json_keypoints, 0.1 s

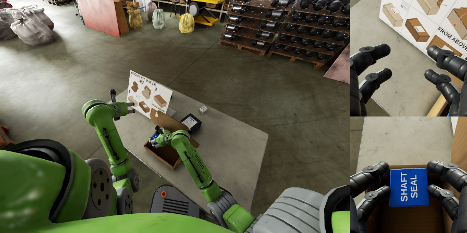R 411 180 129, 32 64 -69, 90 -44 0, 47, tips 18 -32 147, 18 31 146, -18 33 147, -18 -33 147. L 485 346 301, 69 14 -71, 21 -98 0, 45, tips 18 31 146, 18 -31 147, -18 -31 147, -18 31 147. Base. Camera 105 12 800, 58 8 -81, 14 -99 0
{"right": {"points": [373.1, 102.4, 212.9, 381.4, 194.5, 129.5, 441.4, 164.8, 129.5], "thumb": [18.4, -31.8, 146.8], "index": [18.4, 31.1, 146.5], "middle": [-18.4, 33.1, 146.9], "ring": [-18.4, -32.7, 146.6]}, "left": {"points": [402.2, 328.9, 385.7, 492.0, 314.3, 301.0, 478.5, 378.3, 300.9], "thumb": [18.4, 30.6, 146.2], "index": [18.4, -30.9, 146.9], "middle": [-18.4, -30.9, 146.9], "ring": [-18.4, 30.9, 146.9]}, "base": [0.0, 0.0, 0.000]}

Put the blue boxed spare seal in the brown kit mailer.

{"right": {"points": [370.4, 99.4, 181.3, 378.8, 191.7, 97.9, 439.0, 161.8, 98.0], "thumb": [18.4, -32.0, 147.0], "index": [18.4, 31.3, 146.5], "middle": [-18.4, 15.6, 143.2], "ring": [-18.4, -14.7, 142.6]}, "left": {"points": [402.1, 328.5, 385.9, 492.0, 313.9, 301.2, 478.4, 377.9, 301.1], "thumb": [18.4, 30.7, 146.3], "index": [18.4, -31.2, 146.1], "middle": [-18.4, -31.2, 146.1], "ring": [-18.4, 31.1, 146.1]}, "base": [-0.1, 0.1, 0.000]}
